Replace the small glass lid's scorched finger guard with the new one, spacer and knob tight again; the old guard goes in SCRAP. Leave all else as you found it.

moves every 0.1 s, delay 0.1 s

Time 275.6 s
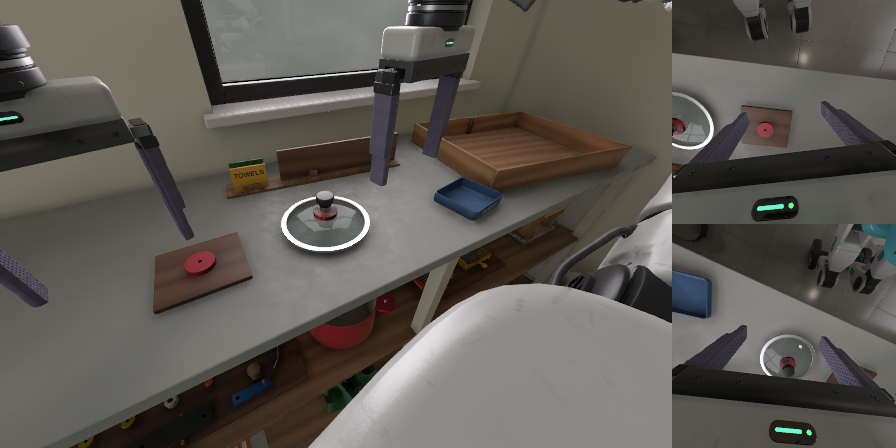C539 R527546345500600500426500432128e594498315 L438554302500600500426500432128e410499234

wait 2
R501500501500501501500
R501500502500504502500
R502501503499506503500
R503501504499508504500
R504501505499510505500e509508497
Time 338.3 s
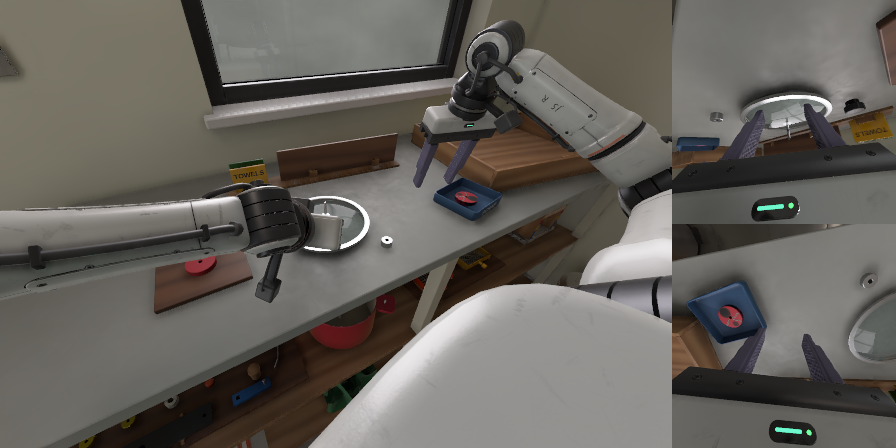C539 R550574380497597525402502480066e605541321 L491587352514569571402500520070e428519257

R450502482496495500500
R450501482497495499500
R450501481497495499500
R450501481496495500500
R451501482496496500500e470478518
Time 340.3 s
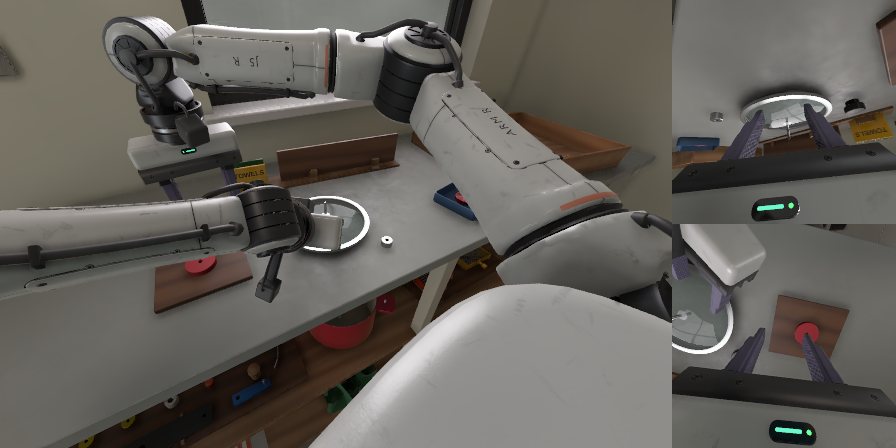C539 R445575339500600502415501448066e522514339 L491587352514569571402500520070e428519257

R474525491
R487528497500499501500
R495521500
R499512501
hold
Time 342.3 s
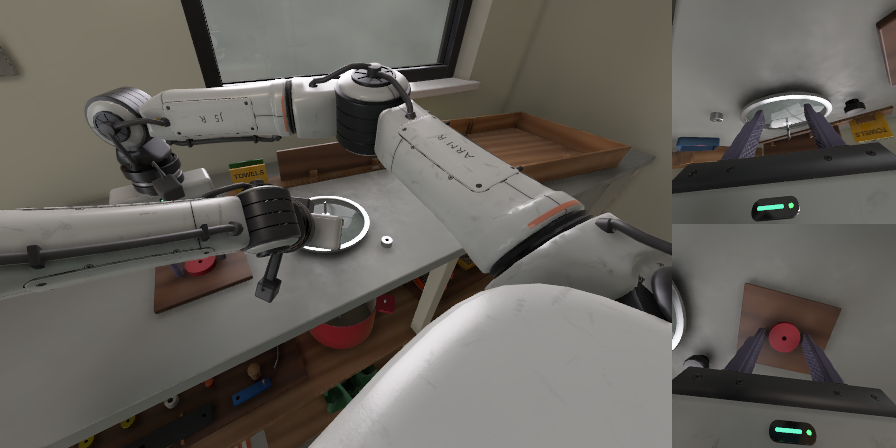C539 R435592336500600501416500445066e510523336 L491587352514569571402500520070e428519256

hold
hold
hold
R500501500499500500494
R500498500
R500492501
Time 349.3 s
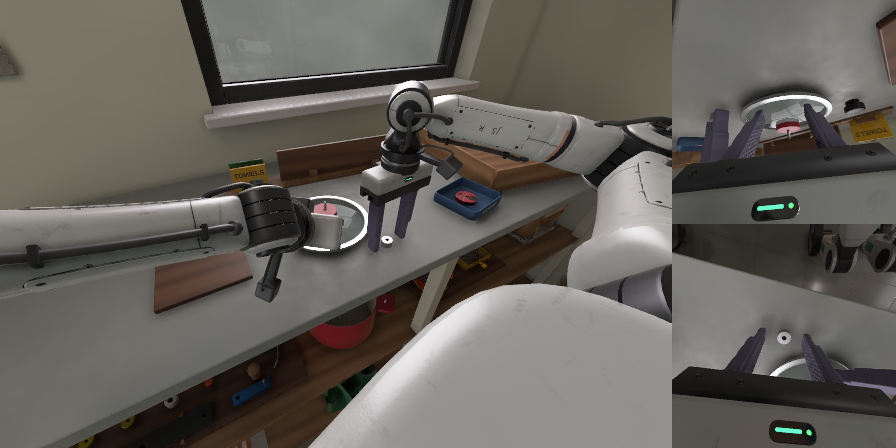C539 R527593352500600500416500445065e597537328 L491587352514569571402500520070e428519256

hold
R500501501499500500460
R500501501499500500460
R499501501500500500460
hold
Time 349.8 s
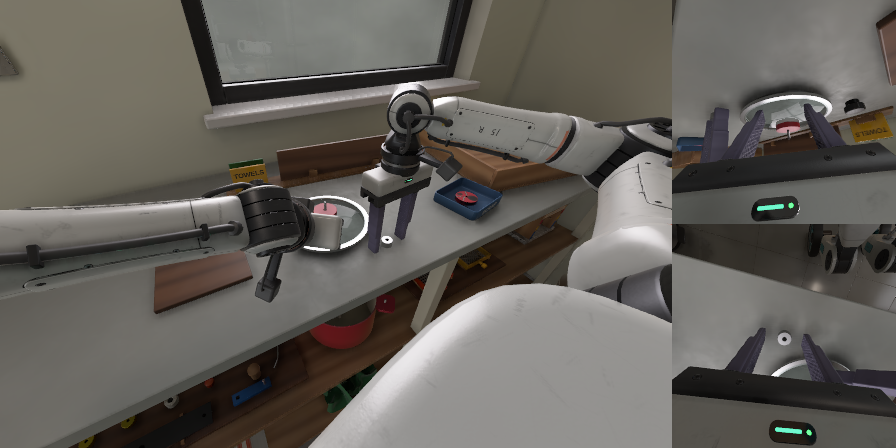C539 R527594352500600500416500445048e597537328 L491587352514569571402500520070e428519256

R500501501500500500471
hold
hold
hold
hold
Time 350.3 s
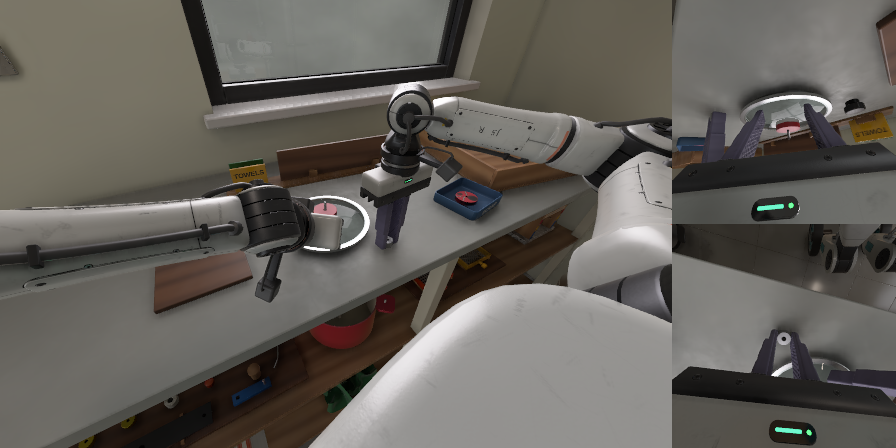C539 R527594352500600500416500445023e597537328 L491587352514569571402500520070e428519256

hold
R500498501500500500493
R500493501500500500504
R499484501
R499473501
R495464503
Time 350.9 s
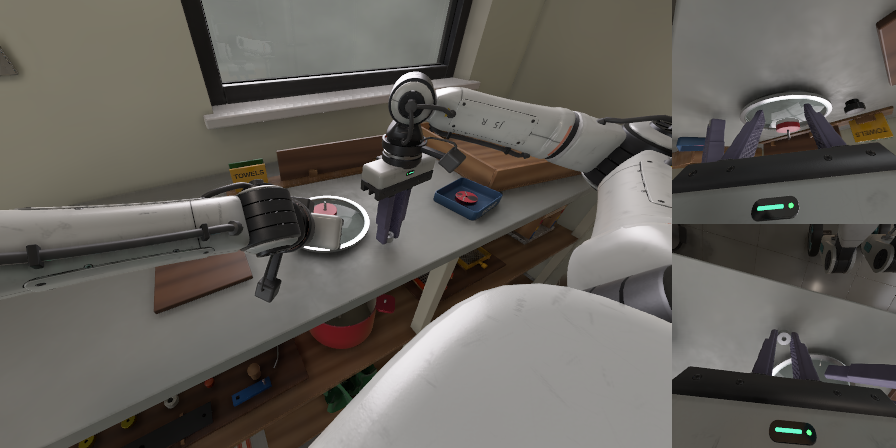C539 R526586352500600500416500445023e596535329 L490587352514569571402500520070e428519256

R487460508e482482512
R475468514e473475516
R463484520e464476519
R455497524
R453501525
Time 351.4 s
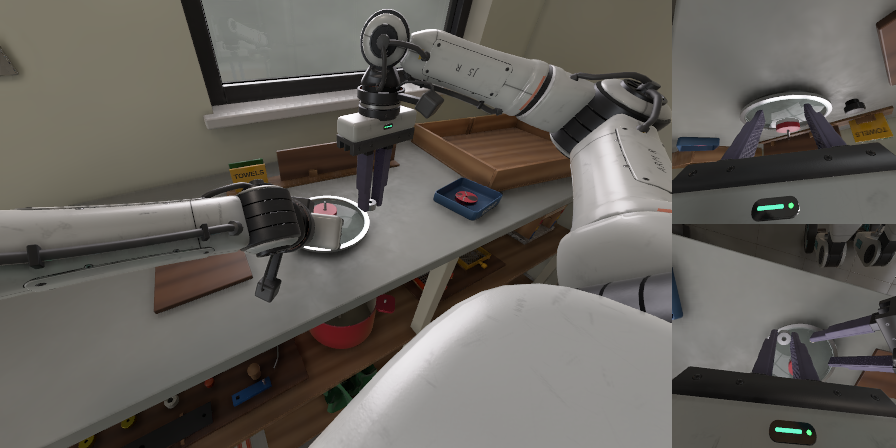C539 R511573360501600500416500445023e580524338 L490587352514569571402500520070e428519257

R456503524
R461505521
R471507516
R484509510
R494508505
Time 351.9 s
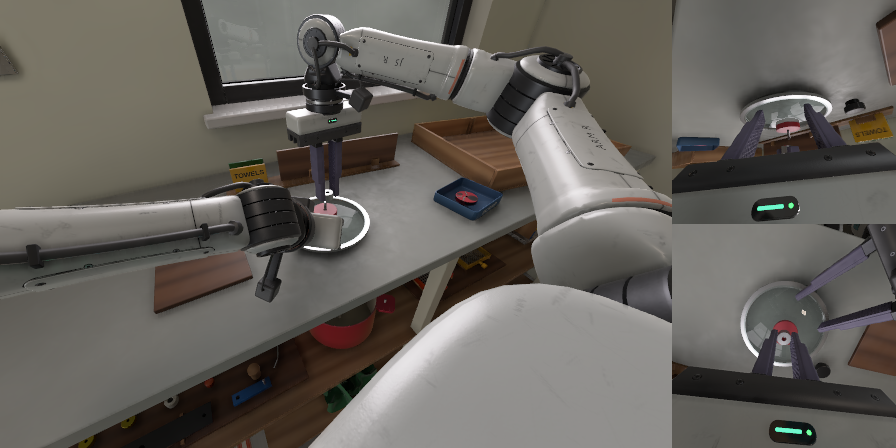C539 R494575369501600500416500445023e563521343 L491587352514569571402500520070e428518256

R498505502
hold
hold
hold
R501503501
R501505502
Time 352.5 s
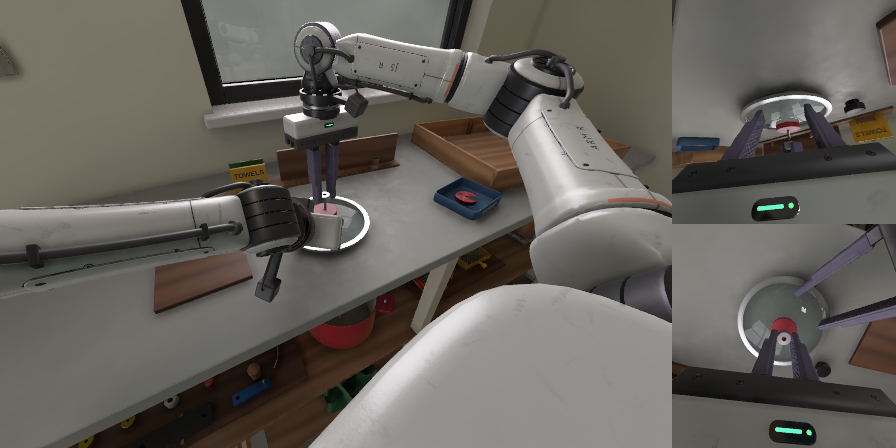C539 R493576369500600500416500445023e563522343 L491587352514569571402500520070e428519256

R500507502
R500507501
R500509501
R500511501
R500511501
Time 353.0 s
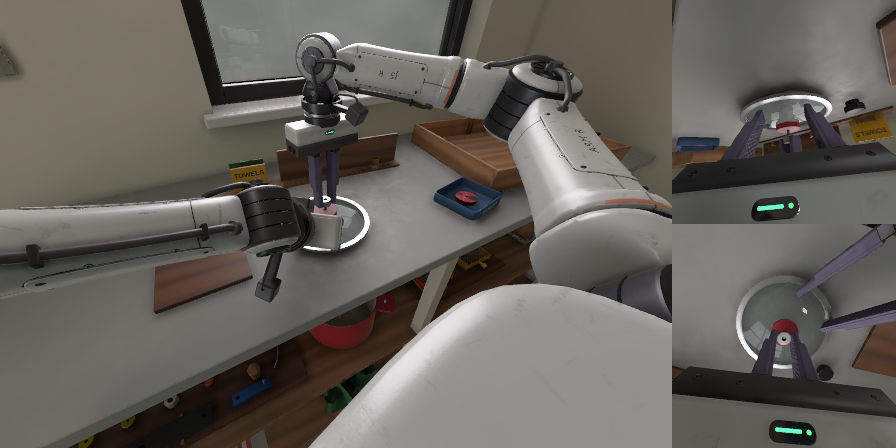C539 R494580369500600500416500445023e563523343 L491587352514569571402500520070e428519256

R500510501
hold
R499502501
hold
hold
hold
R500502501500500500532
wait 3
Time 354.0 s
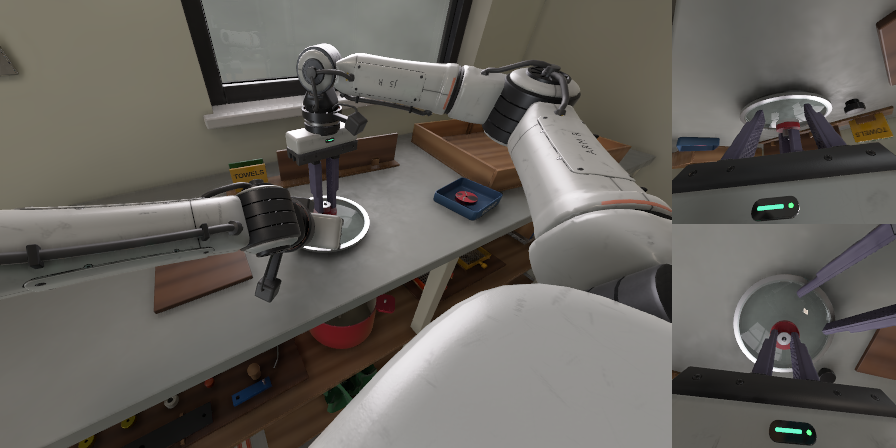C539 R494583369500600501416500445023e564524344 L490587352514569571402500520070e428519256

hold
hold
R500500501
R499496501
R498490501e498493499
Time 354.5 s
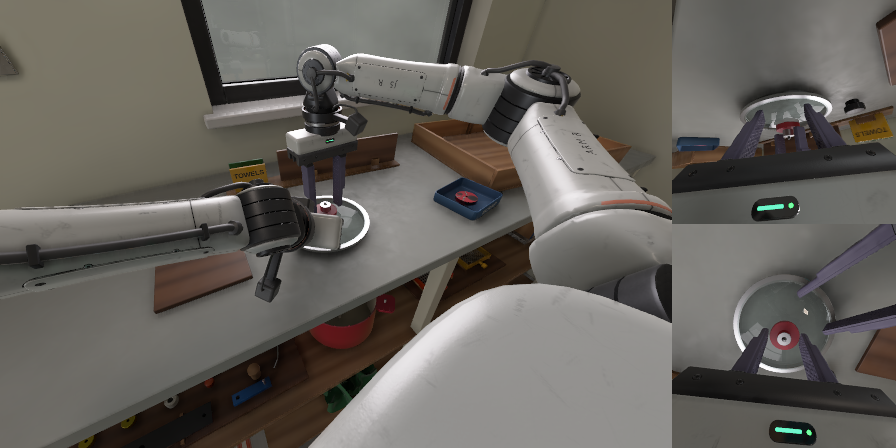C539 R494582369500600500416500445055e564524344 L491587352514569571402500520070e428519256

R494483502e493489499
R486479503
R471485504
R457495506
R450500507
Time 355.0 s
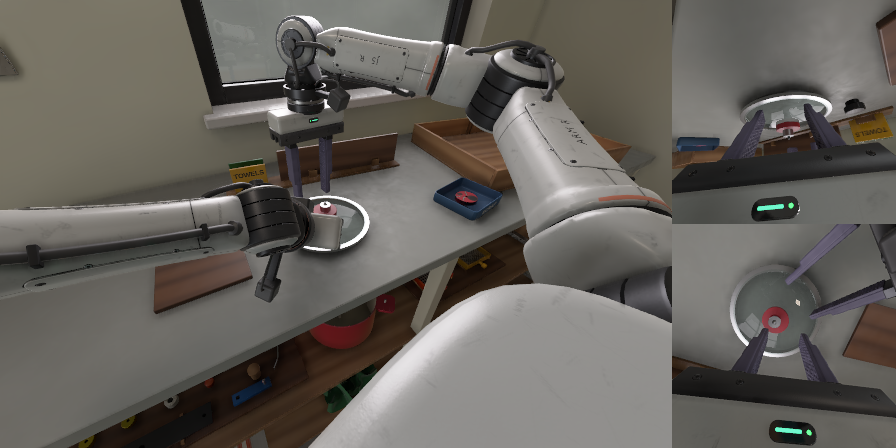C539 R482574371500600500416500445055e551519344 L490587352514569571402500520070e428519257

R449502507
R451506507
R455512507
R468522505
R484529504
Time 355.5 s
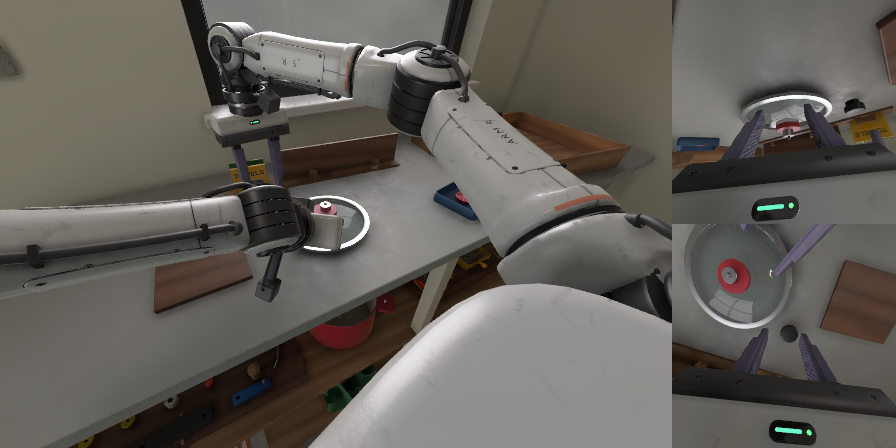C539 R459577373501600500416500445055e528519342 L491587352514569571402500520070e428519256

R495525503
R498516502500500501500
R500508501
R500503501
hold
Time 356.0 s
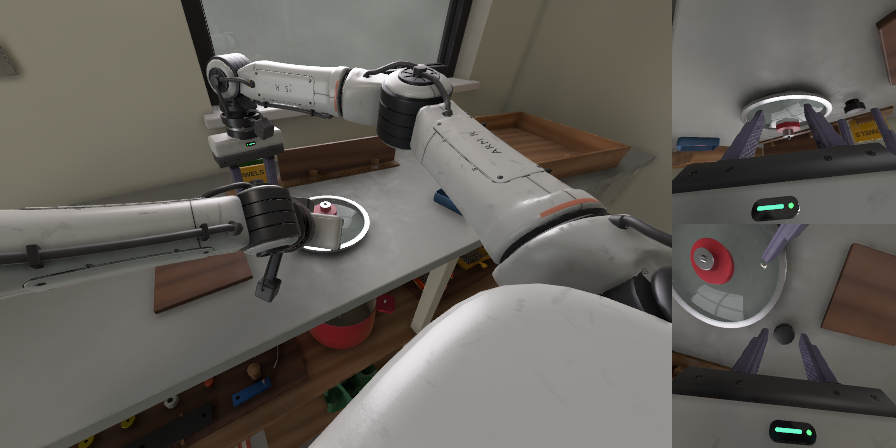C539 R456586374500600500416500445055e525524342 L491587352514569571402500520070e428519256

hold
R500507501
R500512501
R500514501
R500512501
R500508501
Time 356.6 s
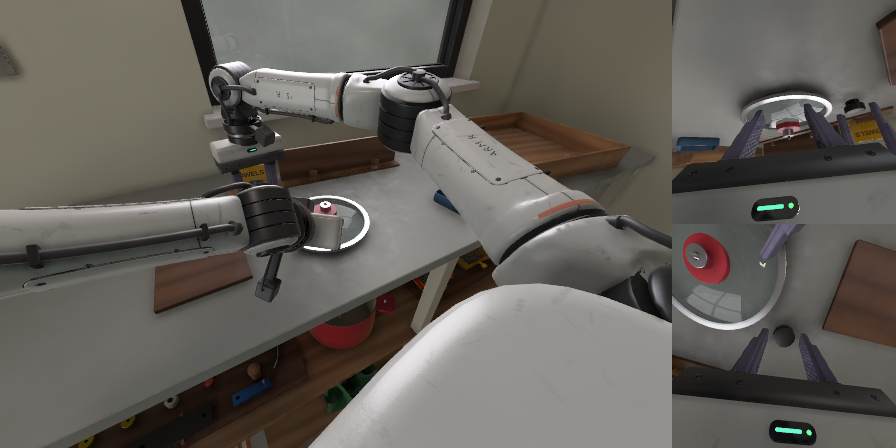C539 R456591373500600500416500445055e525526343 L491587352514569571402500520070e428519256

hold
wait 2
R500501501500500500460
R500501501500500500460
R500501502500500500460
hold
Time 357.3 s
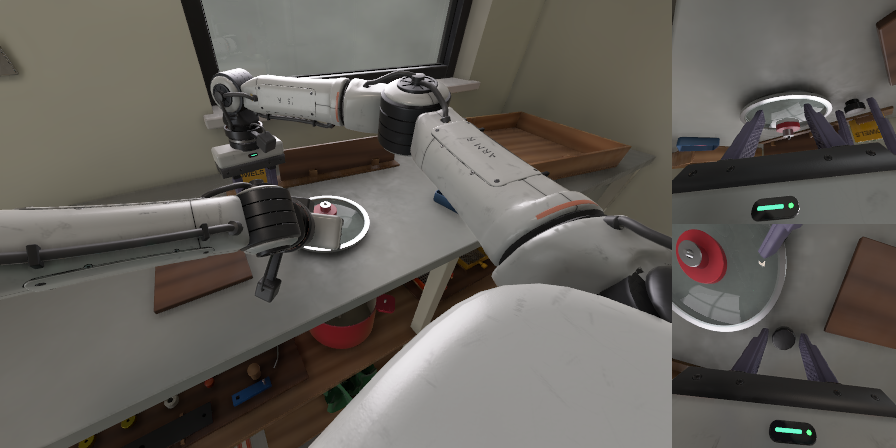C539 R456592374500600500416500445044e525526343 L491587352514569571402500520070e428519256

R500501501499500500460
R500501500499500500490
R500498501500500500490
R500493501500500500490
R500484501500498500500
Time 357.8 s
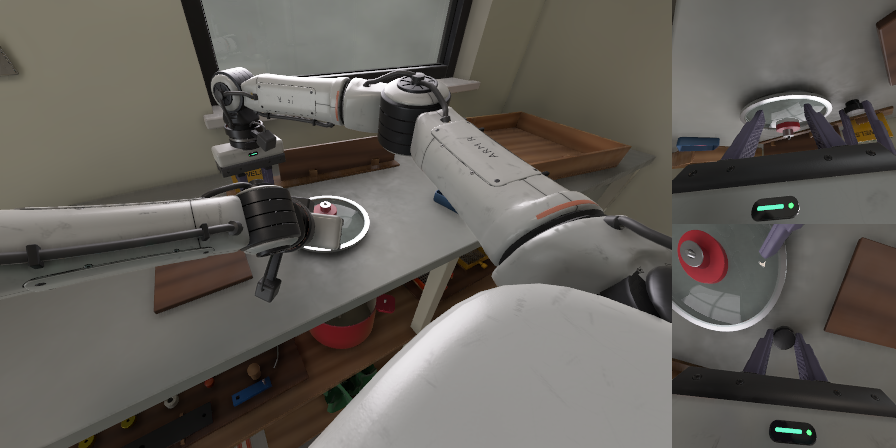C539 R457591374500600500416500445037e525526343 L491587352514569571402500520070e428519256

R499473501500496500500e496484496
R505464500500493500500
R515460499500490499500
R528469498500489500500
R541485496499489500500
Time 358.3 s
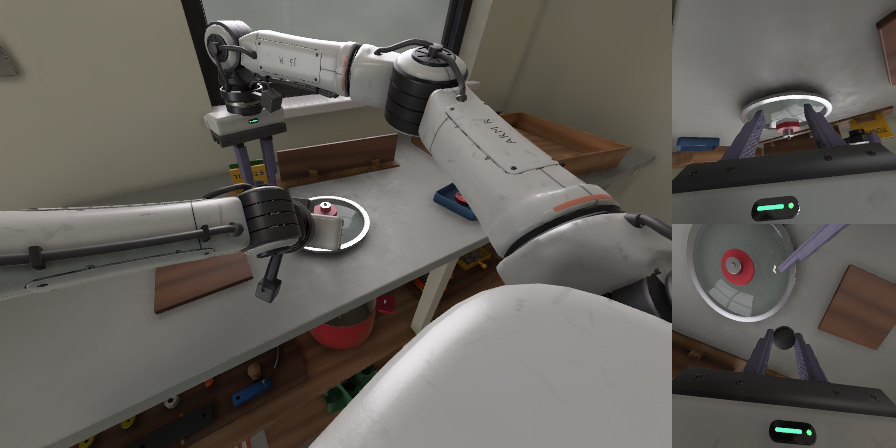C539 R463573373500600501425500434037e531517342 L491588352514569571402500520070e428519257

R550496495499490500500
R552500495499491499500
R548502495499491499500
R542505496499492499500
R531507497499495499500
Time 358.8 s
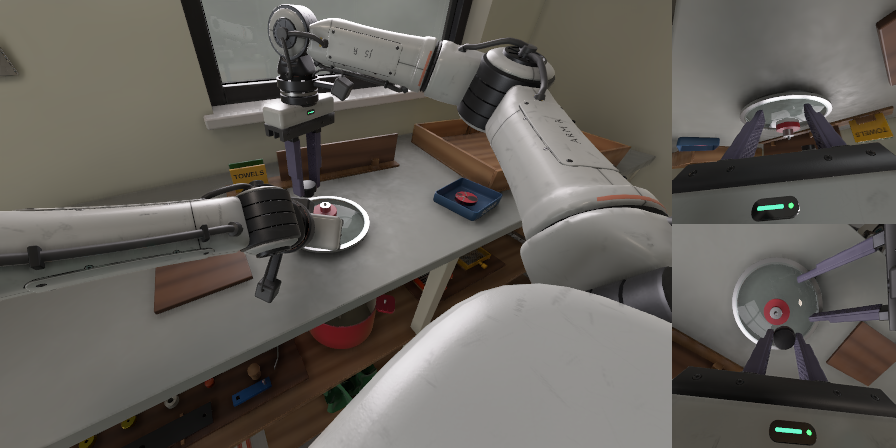C539 R488572370500600501438500422037e557520344 L490588352514569571402500520070e428519256

R518509498499497499500
R507508500
R502505501
hold
hold
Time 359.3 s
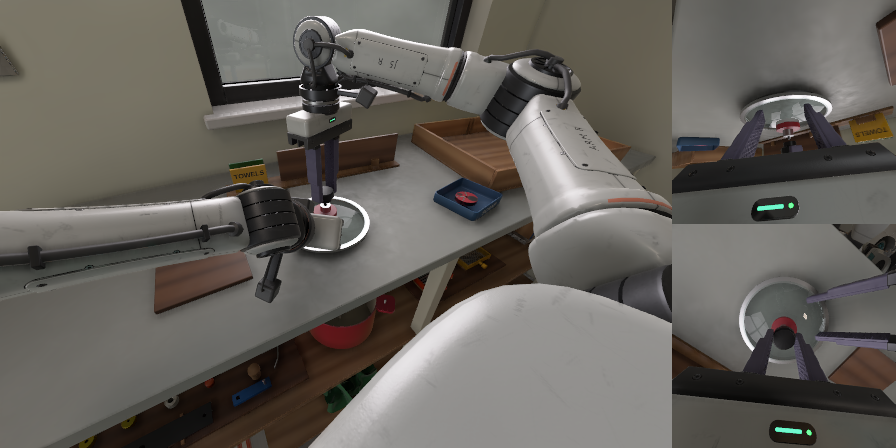C539 R493575369500600500440500420037e562522343 L491588352514569571402500520070e428519256

hold
R500503501
R500506501
R500508501
R500507501
hold
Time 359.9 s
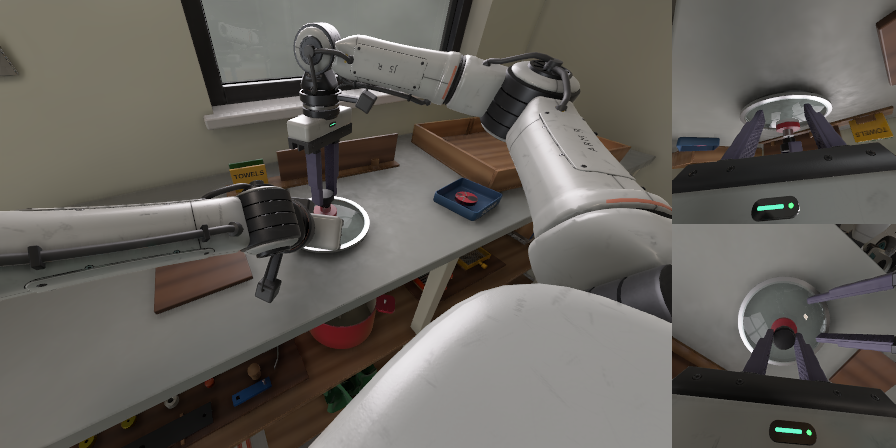C539 R493577369500600500440500420037e563523344 L491588352514569571402500520070e428519257

R500503501
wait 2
R500503501500520500500e501497499
R500503501500540500500
R500503501500551500500
R499503501500555500500
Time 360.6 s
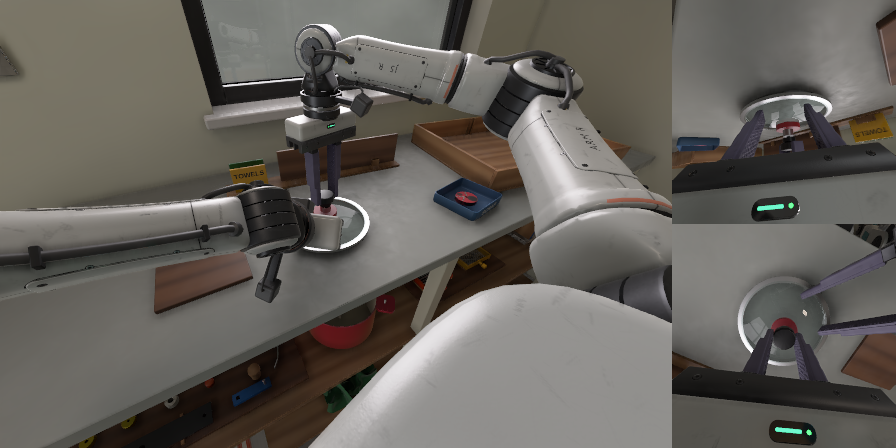C539 R493577369500600500414500448037e563522343 L490588352514569571402500520070e428519257

R499503501500556500500e500496499
R499503501500556500500
R499503501500556500500
R499503501500556500500
R499503501500556500500e499495499
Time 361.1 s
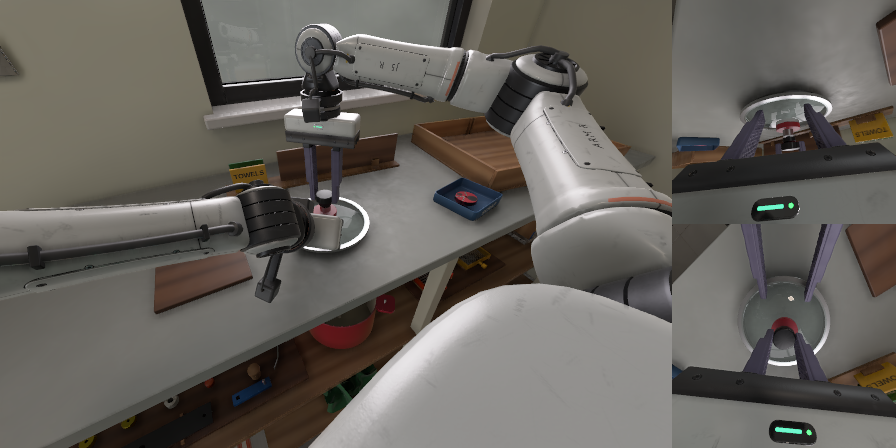C539 R494577369500600500407500538037e563520343 L490587352514569571402500520070e428519257

R499503501500557500500
R498503501500557500500
R498503501500556500500
R498503501500556500500e499496499
R498503502500556500500
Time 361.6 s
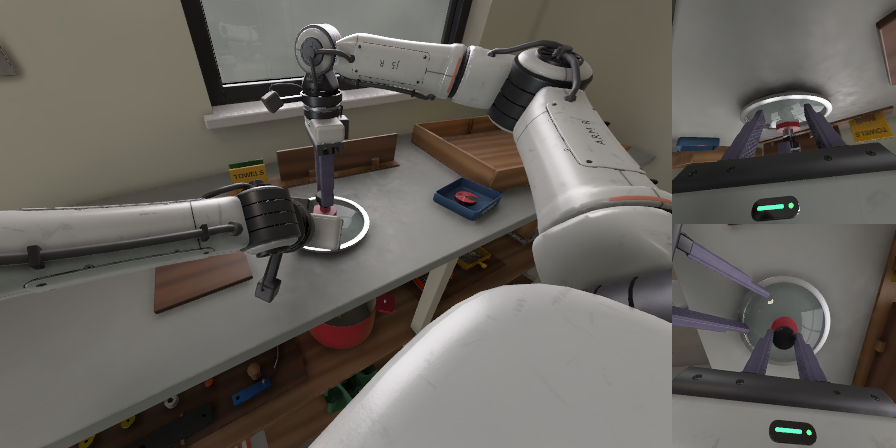C539 R494577369500600500497500600037e563518342 L490587352514569571402500520070e428519257

R498503502500556500500
R498503502500556500500e499496499
R498503502500557500500
R498503502500557500500
R498503502500556500500e500495498
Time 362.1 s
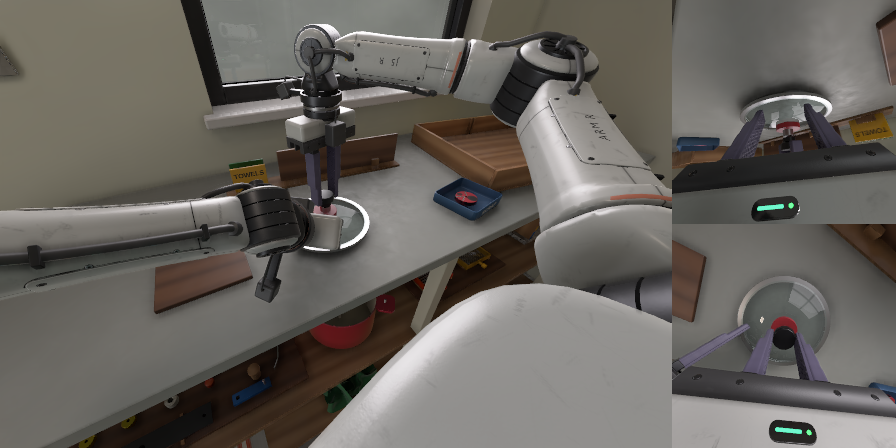C539 R494577369500600500585500553037e563517342 L490587352514569571402500520070e428519257

R499503503500556500500
R499503503500557500500
R499503503501557500500
R499503503501556500500e500494498
R499503503500556500500
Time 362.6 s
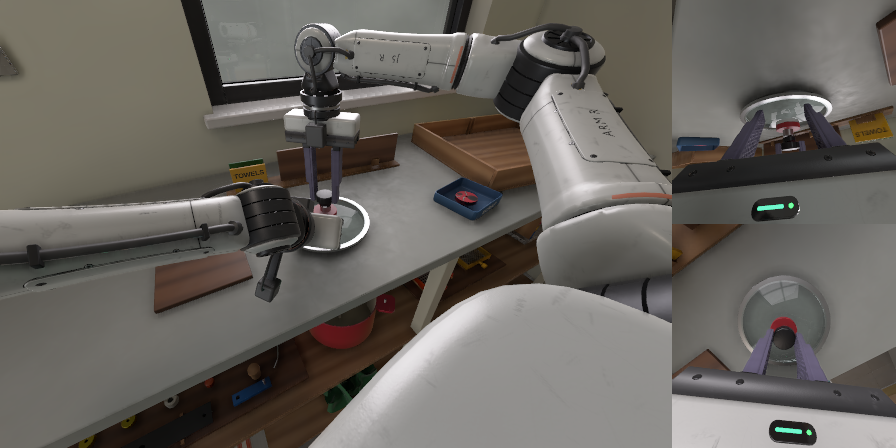C539 R493577369500600500593500463037e563515341 L490587352514569571402500520070e428519257

R499503503500557500500
R500503502500556500500
R500503502500553499500
R500503502500547499500e498494498
R500503502500530500500
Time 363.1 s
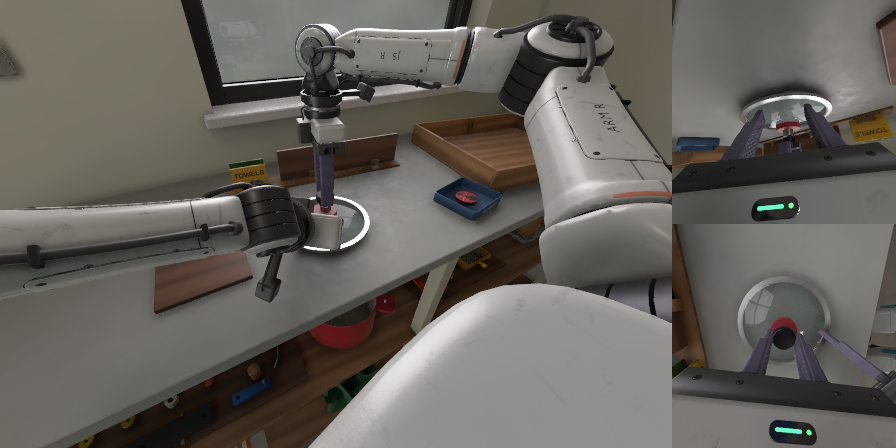C539 R493577369500600500517500401037e563512341 L491587352514569571402500520070e428519257

hold
hold
hold
R500503502500500500515
hold
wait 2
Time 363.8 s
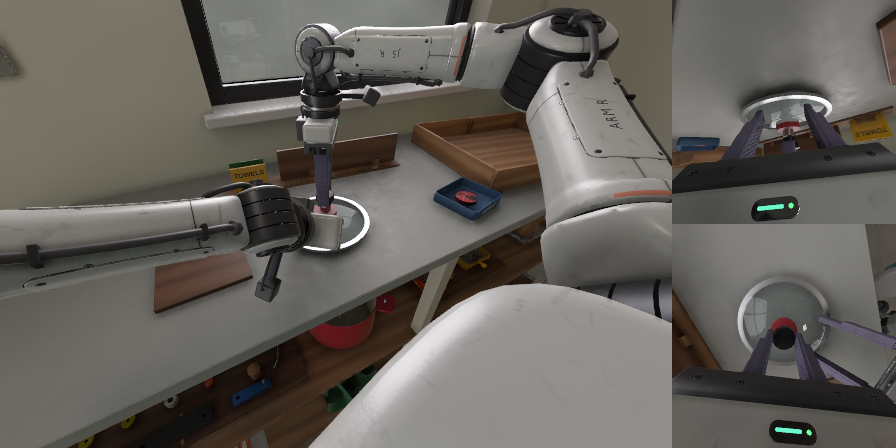C539 R493577369500600500491500400037e563511340 L490587352514569571402500520070e428519257

hold
hold
R500501501500488500500
R500501501500467500500
R500501501500452500500
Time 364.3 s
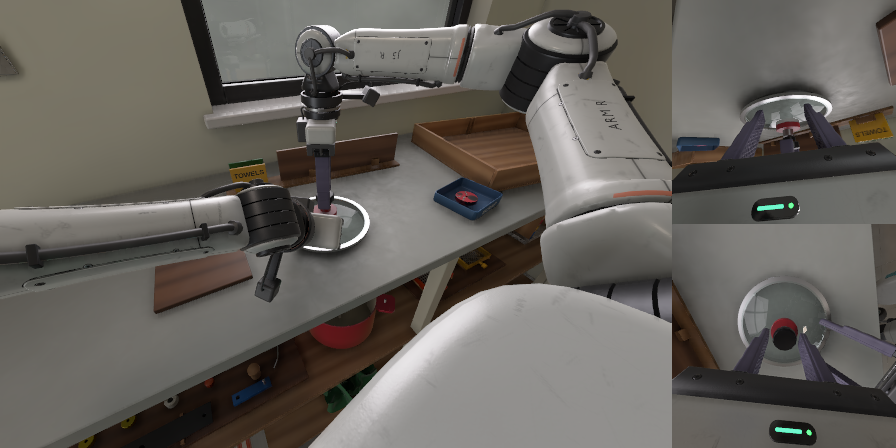C539 R494577369500600500514500401052e563512340 L491587352514569571402500520070e428518256

R499501501500446500500
R499501501500444500500e499502501
R500501501500444500500
R500500501500445500500
R500501501500445500500
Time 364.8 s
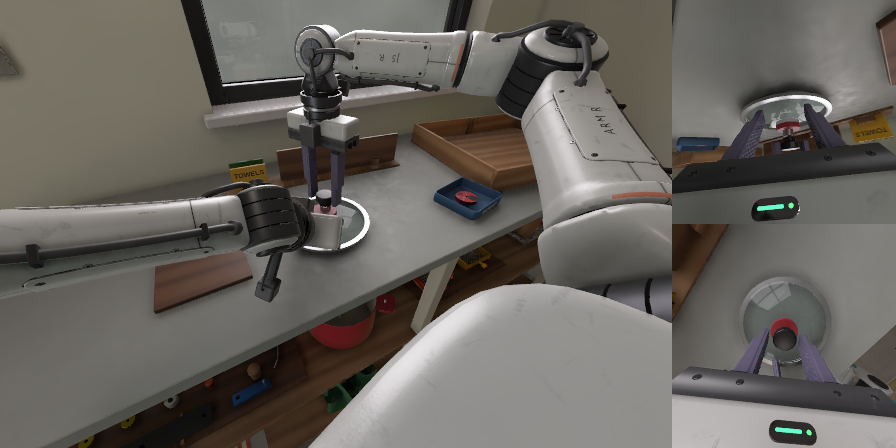C539 R493577369500600500592500461052e563515341 L491587352514569571402500520070e428518256

R500501501500444500500e500502501
R500501501500444500500
R499500501500445500500
R500501501500445500500
R500501501500444500500
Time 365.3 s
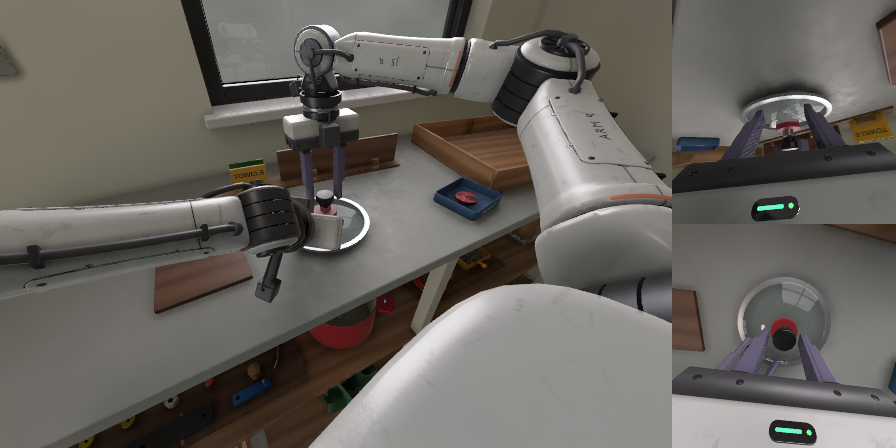C539 R493577369500600500586500551052e563516342 L491587352514569571402500520070e428519257

R500501501499444500500e500501500
R500501501499445500500
R499501501500445500500
R500501501500444500500
R500501501500444500500
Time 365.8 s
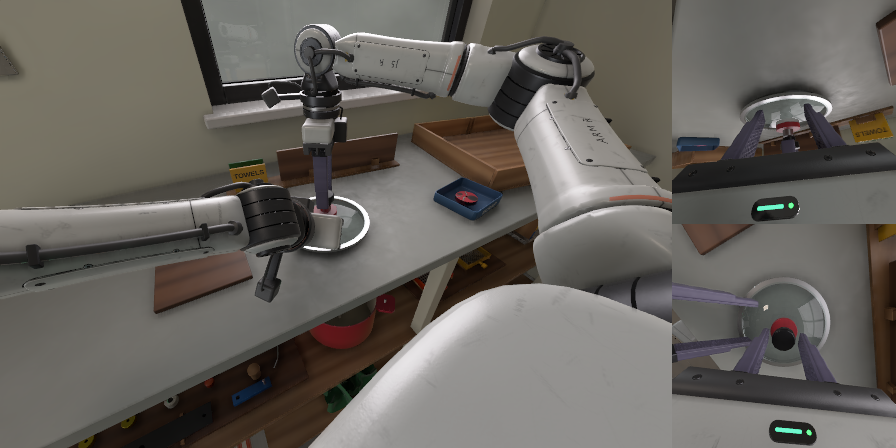C539 R493577369500600500489500599052e563519342 L491587352514569571402500520070e428519256

R500501501500445500500e501501500
R500501501500445500500
R499501501499444500500
R500502501499444500500
R500501501500444500500e501501500
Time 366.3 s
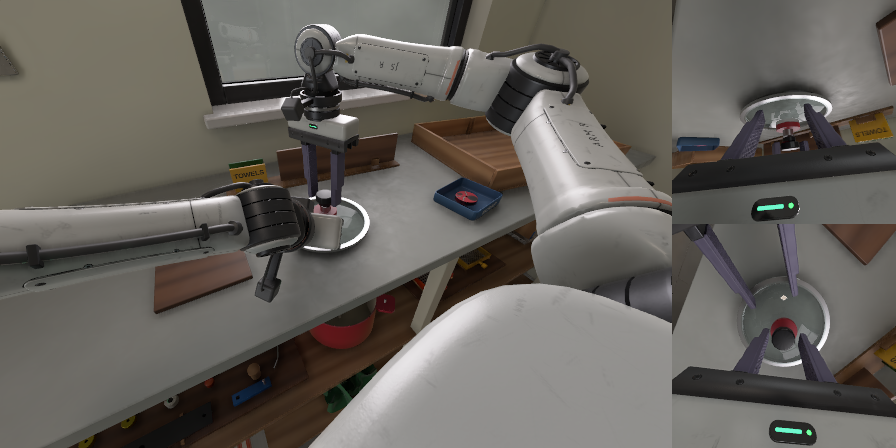C539 R493577369500600500409500540052e563521343 L490587352514569571402500520070e428519256

R500500501500445500500
R499500501500445500500
R500501502500444500500
R500501502500445500500e500501500
R500501501500446500500
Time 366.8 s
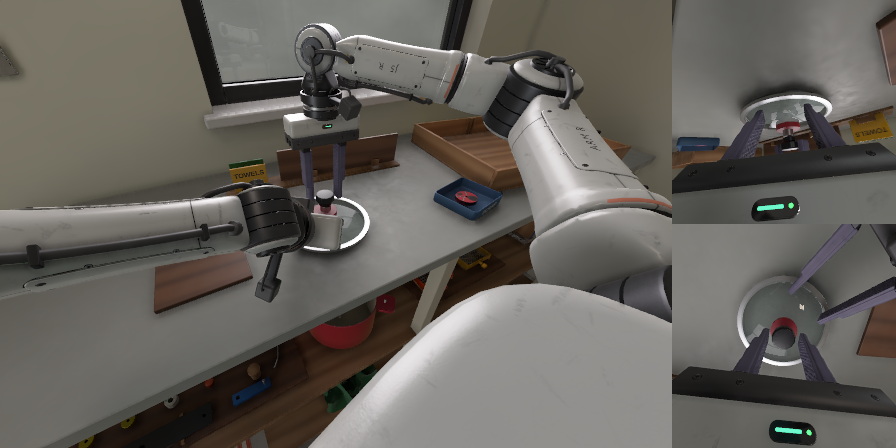C539 R493577369500600500419500442052e563522343 L491587352514569571402500520070e428519256

R500501501500458500500
R500502501500480500500
R500501501500495500500
hold
hold
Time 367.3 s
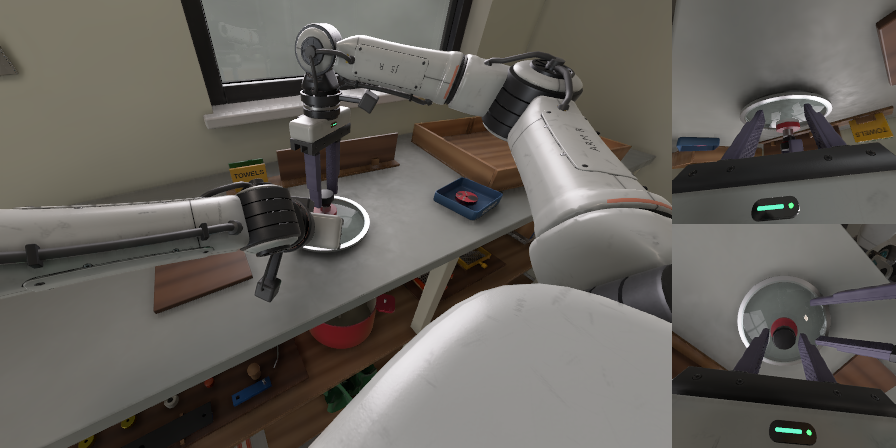C539 R493577369500600500447500415052e563522343 L491587352514569571402500520070e428518256

R500501501500501500460
R500501501500500500460
R500501501500500500460
R500501501500500500460
R500501501500500500490
R500501501499500499490
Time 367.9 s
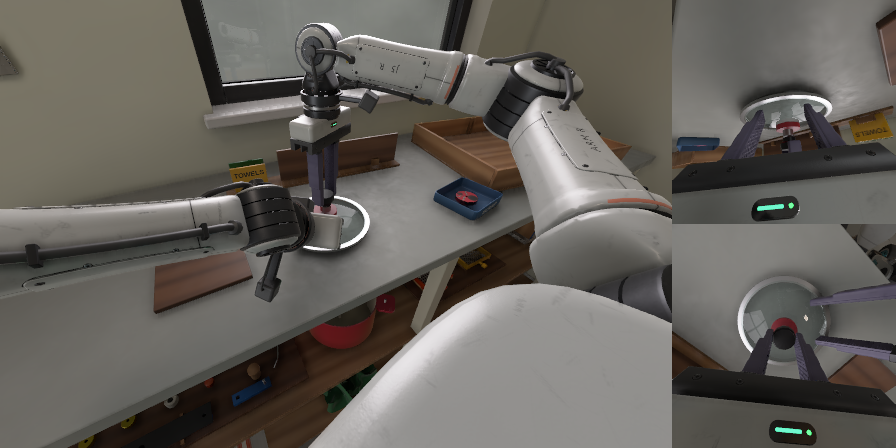C539 R493577369500600500446500416038e563522343 L491587352514569571402500520070e428518256

R500501501499512499490
R500501501500534500500
R500501501500549500500e501496499
R500501501500554500500
R499501501500556500500
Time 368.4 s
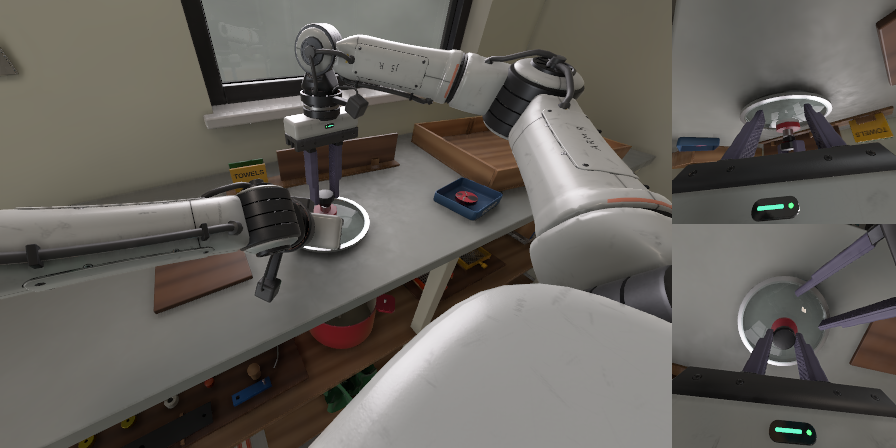C539 R494577369500600500411500454038e563522343 L491587352514569571402500520070e428518256

R499501501500556500500
R499501501500555500500e499495499
R499501501500555500500
R499501501500556500500
R499501501500556500500
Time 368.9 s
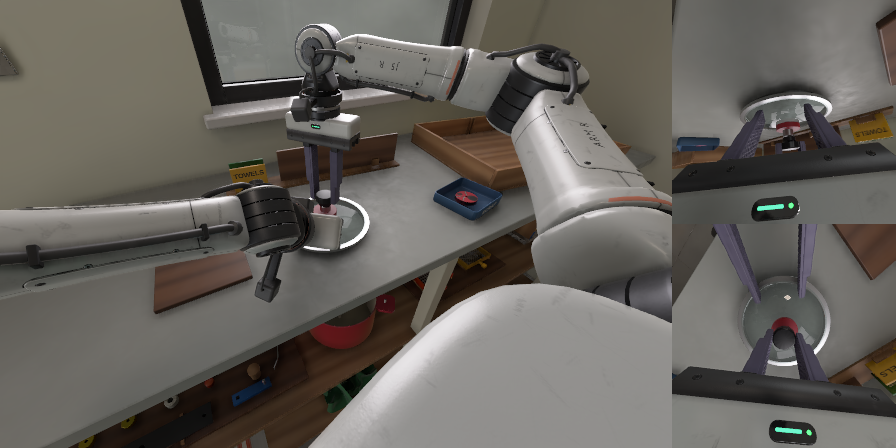C539 R494577369500600500422500563038e563520343 L490587352514569571402500520070e428519256

R498501501500556500500e499495499
R498501501500555500500
R498501501500555500500
R498501501500556500500
R498501502500556500500e499494498
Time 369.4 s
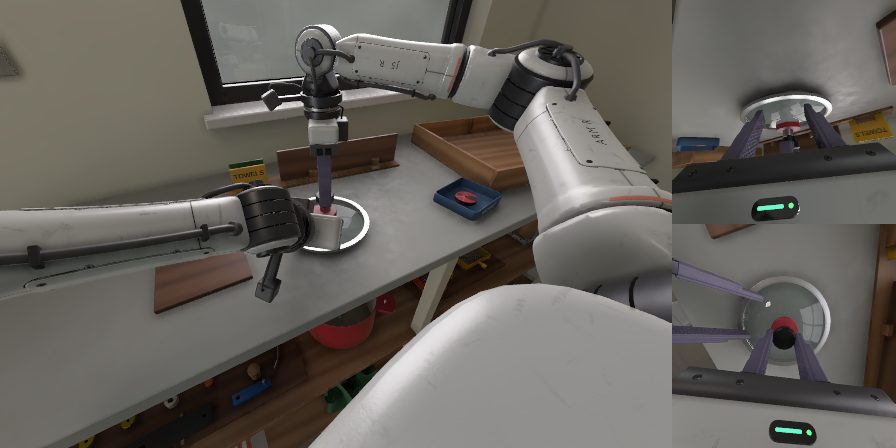C539 R494577369500600500515500599038e563519342 L490587352514569571402500520070e428519257

R498501502500555500500
R498501502500555500500
R498501502500556500500
R498501502500556500500e499495499
R499501502500556500500
